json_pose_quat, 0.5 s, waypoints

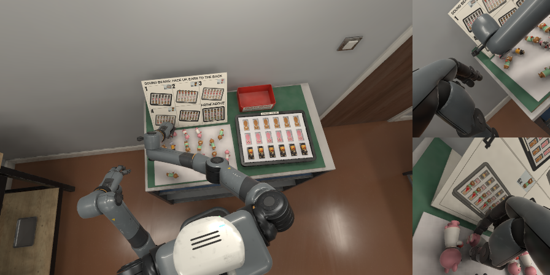R 649 -6 912, -6 -16 -99, 79 -61 5, 7, tips 17 30 123, 25 63 125, 6 44 75, -13 40 67. L 420 249 1111, 0 -1 -100, -89 45 0, 96, tips 17 13 122, 29 -106 123, 6 -107 125, -18 -107 121. Base. Camera 129 -19 2093, 33 -13 -93, -39 -92 -1
{"right": {"position": [0.649, -0.006, 0.912], "rotation": [0.059, 0.895, 0.439, -0.062], "gripper": 0.007, "thumb": [0.017, 0.030, 0.123], "index": [0.025, 0.063, 0.125], "middle": [0.006, 0.044, 0.075], "ring": [-0.013, 0.040, 0.067]}, "left": {"position": [0.420, 0.249, 1.111], "rotation": [0.002, 0.526, -0.850, 0.003], "gripper": 0.096, "thumb": [0.017, 0.013, 0.122], "index": [0.029, -0.106, 0.123], "middle": [0.006, -0.107, 0.125], "ring": [-0.018, -0.107, 0.121]}, "base": [0.000, 0.000, 0.000]}

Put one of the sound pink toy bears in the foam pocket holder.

{"right": {"position": [0.647, -0.006, 0.934], "rotation": [0.058, 0.895, 0.439, -0.062], "gripper": 0.000, "thumb": [0.018, 0.039, 0.120], "index": [0.024, 0.054, 0.121], "middle": [0.006, 0.044, 0.072], "ring": [-0.013, 0.040, 0.064]}, "left": {"position": [0.419, 0.249, 1.111]}}
